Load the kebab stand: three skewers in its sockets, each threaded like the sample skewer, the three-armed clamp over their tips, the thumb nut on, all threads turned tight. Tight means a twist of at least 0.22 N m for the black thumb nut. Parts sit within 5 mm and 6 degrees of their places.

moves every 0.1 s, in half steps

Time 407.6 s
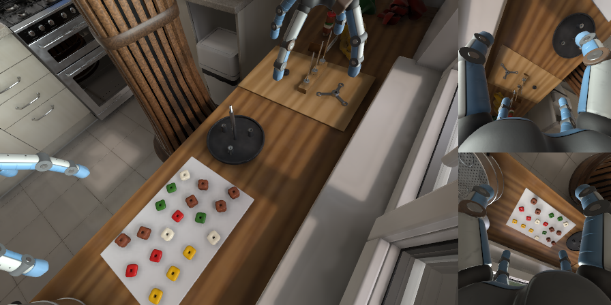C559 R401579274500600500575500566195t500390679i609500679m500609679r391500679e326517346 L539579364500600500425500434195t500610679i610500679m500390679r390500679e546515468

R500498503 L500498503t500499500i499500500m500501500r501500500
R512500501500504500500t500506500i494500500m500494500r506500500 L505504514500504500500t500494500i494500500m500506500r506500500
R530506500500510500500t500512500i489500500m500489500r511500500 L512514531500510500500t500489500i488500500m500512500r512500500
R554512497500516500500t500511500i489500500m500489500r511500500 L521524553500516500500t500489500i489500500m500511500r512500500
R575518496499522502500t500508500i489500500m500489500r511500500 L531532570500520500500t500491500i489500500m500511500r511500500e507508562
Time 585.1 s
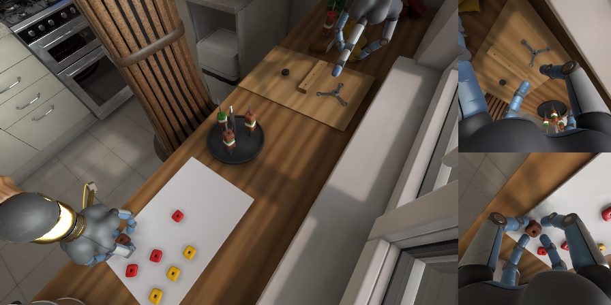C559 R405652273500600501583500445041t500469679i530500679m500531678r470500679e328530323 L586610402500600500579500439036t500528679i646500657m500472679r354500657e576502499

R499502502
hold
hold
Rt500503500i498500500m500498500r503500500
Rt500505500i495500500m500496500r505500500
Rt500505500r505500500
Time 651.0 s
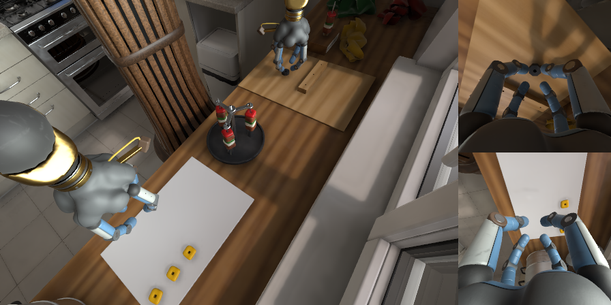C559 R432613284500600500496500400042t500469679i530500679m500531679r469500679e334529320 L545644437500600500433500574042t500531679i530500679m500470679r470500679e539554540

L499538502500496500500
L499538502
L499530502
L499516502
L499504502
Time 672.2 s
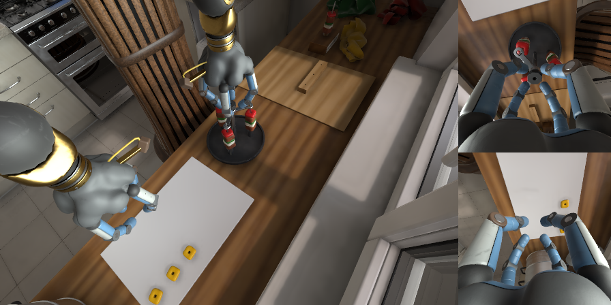C559 R432613284500600500496500400042t500469679i530500679m500531679r469500679e334529320 L489612358500600500400500509042t500531679i531500679m500470679r469500679e546544445

Lt500495500i494500500m500505500r506500500
L500498503500502500500t500495500i494500500r506500500
L500498503500504500500t500495500i494500500m500505500r506500500
L500498503500506500500t500499500i498500499m500501500r502500499
L499500504500512500500t500496498i494500497m500505498r506500497e505488494
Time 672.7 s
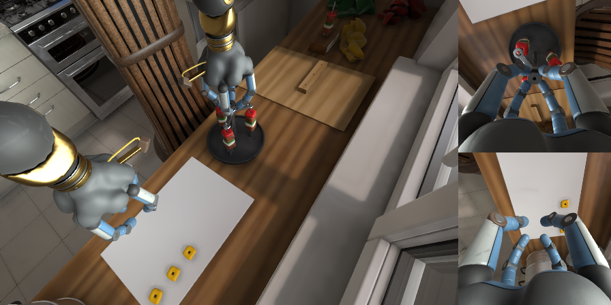C559 R432613284500600500496500400042t500469679i530500679m500531679r469500679e334529320 L489612358500600500401500513030t500526679i525500679m500475679r476500679e546544445

L499500504500526500500t500493496i489500494m500509495r509500495
L500498503500558500500
L500498503500588500500i488502494m500509495r509500495e519456481
L500496503500600500500t500493496i488502494m501509495r511500495
L500496503500600500500t500492496i486502493m501511495r512500494e517450480
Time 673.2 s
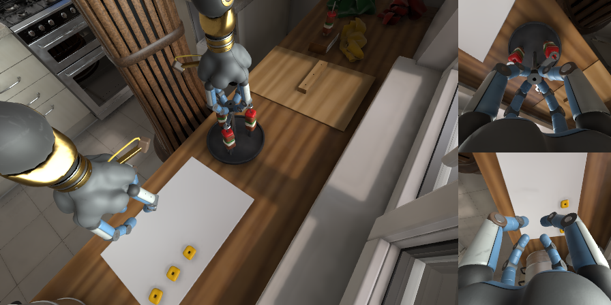C559 R432613284500600500496500400042t500469679i530500679m500531679r469500679e334529320 L489612358501600500433501574027t500524678i524499678m500477677r478500678e551535442

L499496504502600501500
L501496506502600501500m501511494e513452479
L501496506500598500500
L501496506500596500500e505458479
L501496506500596500500
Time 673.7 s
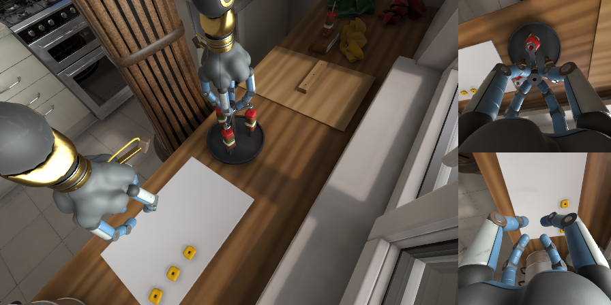C559 R432613284500600500496500400042t500469679i530500679m500531679r469500679e334529320 L489612358501600500521500598027t500523678i524499678m500477677r478499678e554522437

L501496506500596500500
L501496506502596501500e501462481
L501496506503596500500i486504493
L501496506501594498500e498464479
L501496506500594500500
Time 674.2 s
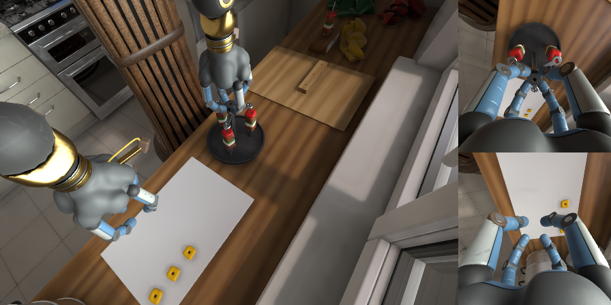C559 R432613284500600500496500400042t500469679i530500679m500531679r469500679e334529320 L488612357500600500591500542026t500523678i523499678m499477677r478499678e555512432

L501496506500596500500e499468484
L502496507500596500500
L504496505500596500500e496470485
L504496505500596500500
L504496505501594498500e493472482
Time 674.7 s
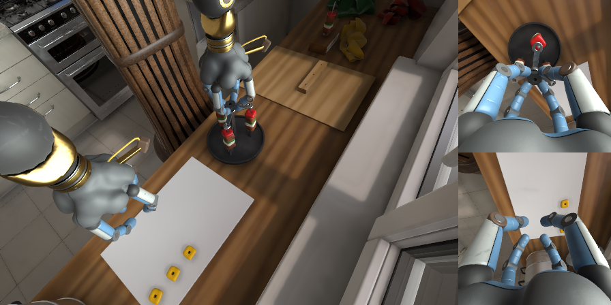C559 R432613284500600500496500400042t500469679i530500679m500531679r469500679e334529320 L488613358500600500588500452026t500523678i523499678m499477677r477500678e555504429

L502496504501594498500
L502496504500596500500e493476485
L504496505500596500500
L504496505500596500500e494480488
L502496504500596500500i488504494m503511495r512499494
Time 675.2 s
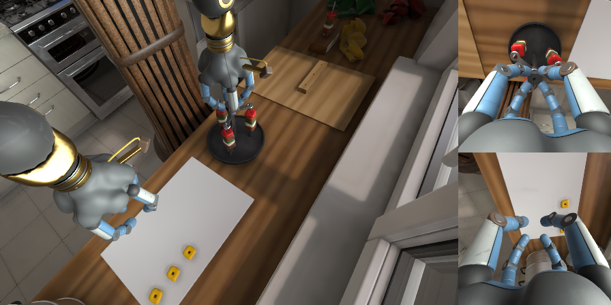C559 R432613284500600500497500400042t500469679i530500679m500531679r469500679e334529320 L488613358500600500515500401026t500524678i523500678m499478677r477500678e554497426

L503496502500582500500e492480487
L503496502500546500500
hold
hold
Li489503494m501509495r511499495
L503496502498496499500t500497499i495501498m501504498r505500498
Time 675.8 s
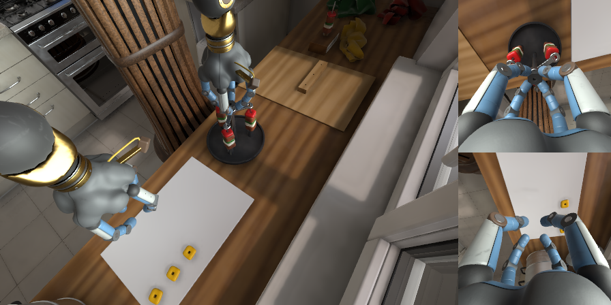C559 R432613284500600500496500400042t500469679i530500679m500531679r469500679e334529320 L488613358500600500485500401026t500524678i523500678m500478677r477500678e553494425

L503496502498494499500t500501500i501500500m500499500r499500500
L503496502500490500500t500501500
L503498502500486500500t500501500i502500500m500498500r499500500
L500498503500478500500t500502500i502500500m500498500r499500500
L500498503500448500500t500504499i504500500m500496500r497501499
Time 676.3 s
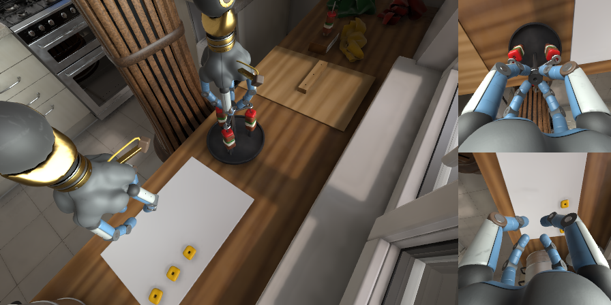C559 R432613284500600500497500400042t500469679i530500679m500531679r469500679e334529320 L489612358500600500496500400031t500527679i525500679m500476678r474499679e554495425

L500500503500418500500m500497500r497501499e502520507
L499500504500406500500t500502500r497501499
L499498502498404499500e501522506
L499498502498404499500i502500500m500499500r499500500
L499498504500406500500m500498501r499500501
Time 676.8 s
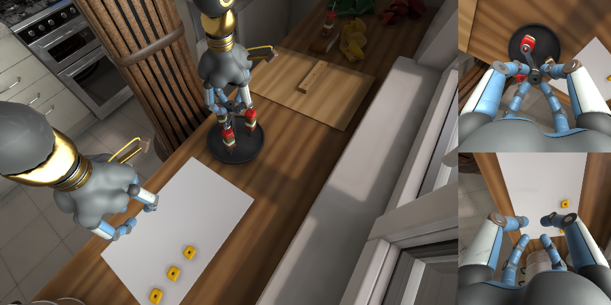C559 R432613284500600500497500400042t500469679i530500679m500531679r469500679e334529320 L489612358500600500574499432038t500530678i529500678m500473678r471500678e555501428

L499498504500406500500m500497501e500526507
L500500503500404500500t500501500
L500500503500404500500i501500500e500530510
L499500504500406500500
L500498503500406500500e499530509
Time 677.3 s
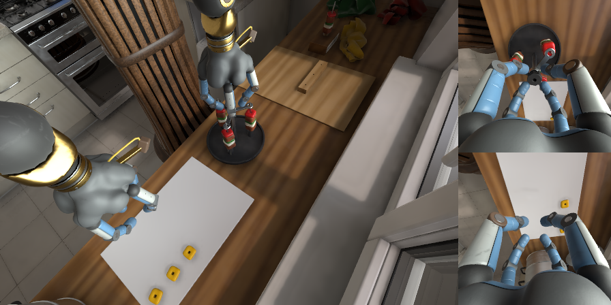C559 R432613284500600500496500400042t500469679i530500679m500531679r469500679e334529320 L489612358500600500598500518041t500531678i530500678m500470679r470500679e555509431

L500498503500404500500
L500498503498404499500
L498500503498406499500e495534511
L500500503500406500500
L500498503500406500500e495534511
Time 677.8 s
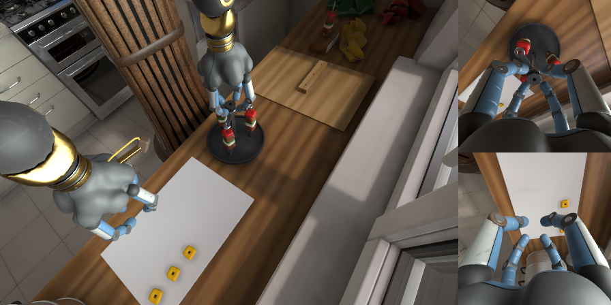C559 R432613284500600500496500400042t500469679i530500679m500531679r469500679e334529320 L489612358500600500545500589041t500531678i531500679m500470679r470500679e555518435

L500500503500404500500
L500498503498404499500e490538510
L499500504498406499500
L498498503499404502500e488542513
L500500503499400502500
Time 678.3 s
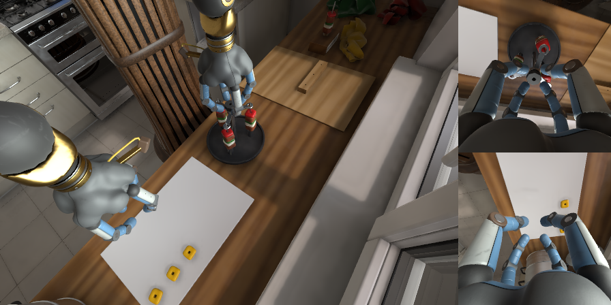C559 R432613284500600500496500400042t500469679i530500679m500531679r469500679e334529320 L489612358500600500464500593041t500531678i531500679m500470679r470500679e553529440

L500498503498400499500e483544513
L500500503498400499500
L500500503500400500500e479544512
L499500504500410500500
L500498503498448499500
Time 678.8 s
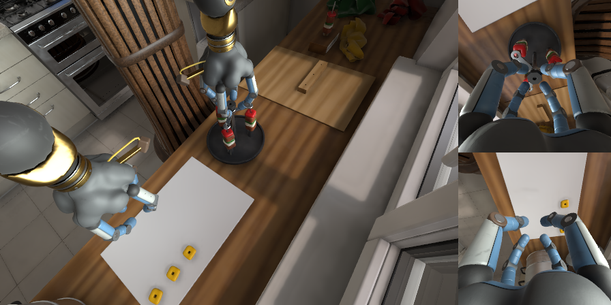C559 R432613284500600500496500400042t500469679i530500679m500531679r469500679e334529320 L489612358500600500401500516041t500531678i531500679m500470679r470500679e548542444

hold
hold
hold
Lt500496500i496500500m500504500r505500500
L499498502500502500500
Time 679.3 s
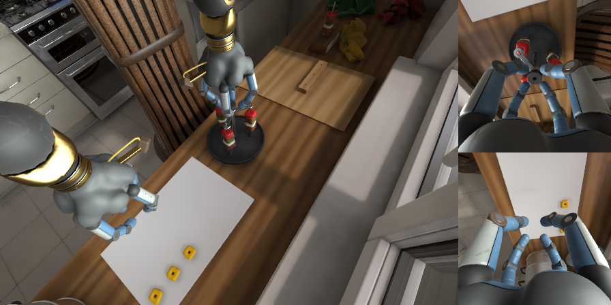C559 R432613284500600500496500400042t500469679i530500679m500531679r469500679e334529320 L489612358500600500400500510038t500529679i529500679m500471679r472500679e547543445

L499498502500504500500t500496500i496500500m500505500r505500500
L500498503500506500500t500496500i495500500m500505500r505500500
L499498504500512500500t500496500m500505500
L500498503500524500500t500498500i498500500m500501500r501500500
L500498503500554500500t500497498i495500497m500505497r506500497e512468487
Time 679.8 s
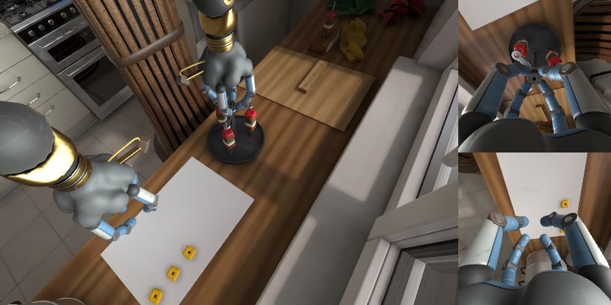C559 R432613284500600500496500400042t500469679i530500679m500531679r469500679e334529320 L489612358500600500404500526029t500525679i525500679m499476679r476501679e548542444

L500500503500584500500t500494496i490500494m501510494r511499494
L500500503500598500500t500491495i486500493m501514493r515499492e518450479
L500498503500602500500i487501494m501512494
L502496504500600500500r513499493e514454481
L501496506502600501500
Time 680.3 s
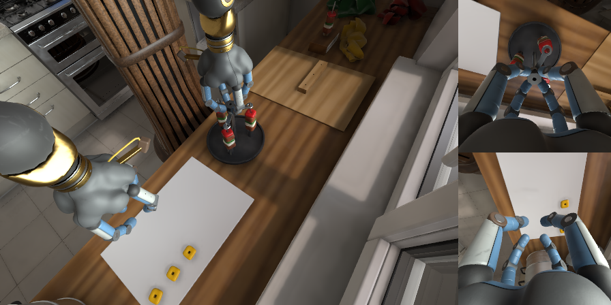C559 R432613284500600500497500400042t500469679i530500679m500531679r469500679e334529320 L489613358501600500465501594026t500524678i524500678m500477678r478500678e553529439

L501498506502598501500e509456481
L499496504500596500500i487501493
L499496504500596500500
L501496506500596500500e504460481
L501496506500594500500
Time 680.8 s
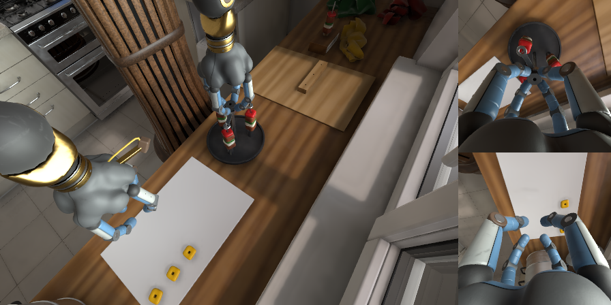C559 R432613284500600500497500400042t500469679i530500679m500531679r469500679e334529320 L489613358500600499554500584026t500523678i524500678m500477678r478500678e555518435

L501496506501594498500
L502496504501596498500e499464482
L502498504500596500500
L502496504500596500500e497468483
L501496506501596498500
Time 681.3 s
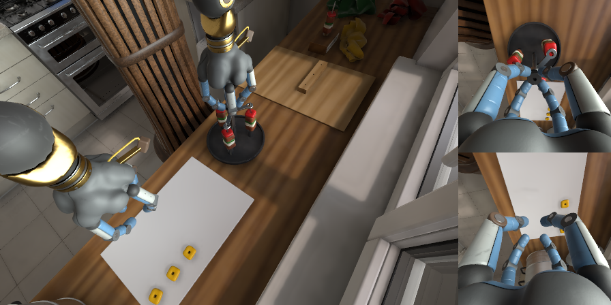C559 R432613284500600500496500400042t500469679i530500679m500531679r469500679e334529320 L488613358500600499599500516026t500523678i523500678m499477678r477500678e555508431

L502496504501594498500e494470481
L504496505500594500500
L504496505500596500500e495476486
L504496505500596500500
L502496504501594498500e493476485
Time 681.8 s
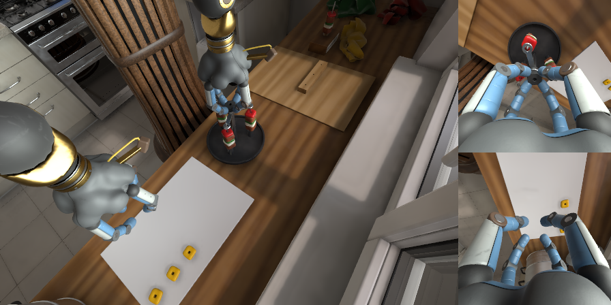C559 R432613284500600500496500400042t500469679i530500679m500531679r469500679e334529320 L488613358500600500566500425026t500523678i523500677m499477678r477500678e555501428

L502496504501594498500e493474485
L502498504500596500500e492474484
L502496504500596500500i489502494m501513493r514498493
L504496505498586499500
L504496505498550499500
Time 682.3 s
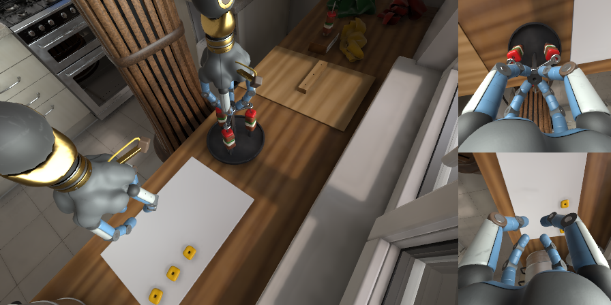C559 R432613284500600500497500400042t500469679i530500679m500531679r469500679e334529320 L488613358500600500487500401026t500524678i523501678m499478677r477500678e553495425

L503496502
Lm501511494
hold
Lt500495497i492500496m501508496r510499495
L503496502500498500500t500498499i498500499m500502499r503500499
L503496502500496500500t500501500i501500500m500499500r499500500
L503496502500494500500t500501500i501500500m500499500r499500500
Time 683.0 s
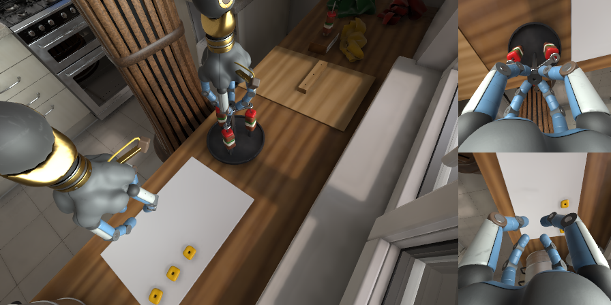C559 R432613284500600500496500400042t500469679i530500679m500531679r469500679e334529320 L488613358500600500485500401028t500524678i524500678m499477678r477501679e553495425

L502498504500490500500t500502500i502500500m500498500r498500500e496496495
L502498504500486500500t500502500i503500500m500498500e495500494
L500498503500476500500t500504500i503500500m500496500r497500499
L500498503500446500500t500502500m500497500
L500498503498416499500e501524506
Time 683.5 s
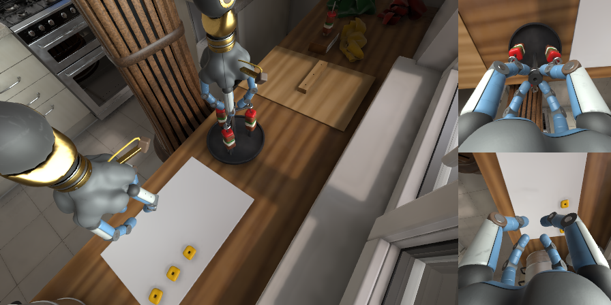C559 R432613284500600500497500400042t500469679i530500679m500531679r469500679e334529320 L489612358500600500511500401036t500529678i527500678m499473678r472500678e554496426

L499500504498404499500i501500500
L498500503500404500500e501524506
L499500502500404500500t500501500i501500500m500498500r498500500
L500498503500404500500i502500501r498500501e501526508
L500498503500404500500t500502501m501498501
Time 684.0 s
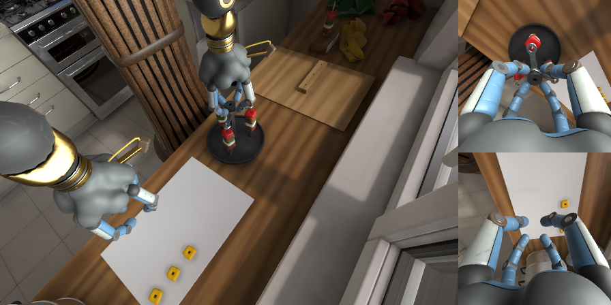C559 R432613284500600500496500400042t500469679i530500679m500531679r469500679e334529320 L489612358500600500586500449039t500530678i529500678m499471678r470500678e555502428

L499500504500404500500i502500501m501498501e502528511
L499500504498406499500r499500500
L499498502498406499500m500499500e499530509
L500498503500404500500
L500498503500404500500e499534512
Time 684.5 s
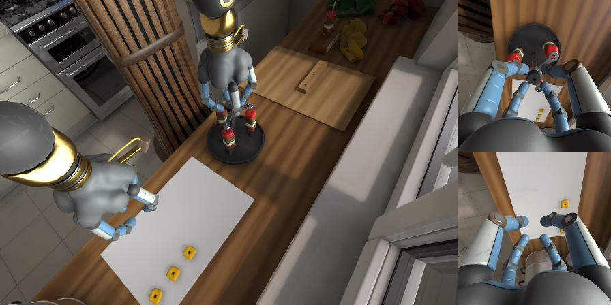C559 R432613284500600500496500400042t500469679i530500679m500531679r469500679e334529320 L489612358500600500595500530042t500531679i530500679m500469679r469500679e555510432

L500500503500404500500
L500500503500404500500e496534512
L500498503498404499500
L498498503498404499500e493538512
L499500504499404502500e493538512
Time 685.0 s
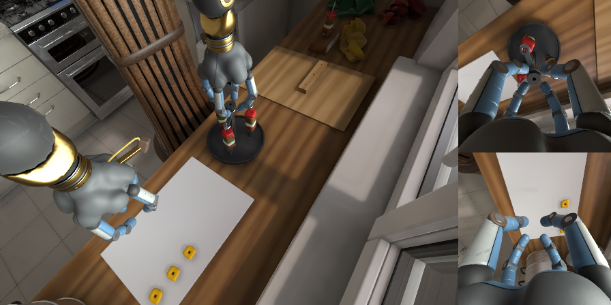C559 R432613284500600500496500400042t500469679i530500679m500531679r469500679e334529320 L489612358500600500524500597042t500531679i530500679m500469679r469500679e554520436

L500500503499404502500
L500500503500406500500e489540512
L500498503500406500500
L500498503498404499500e486542512
L500500503498402499500
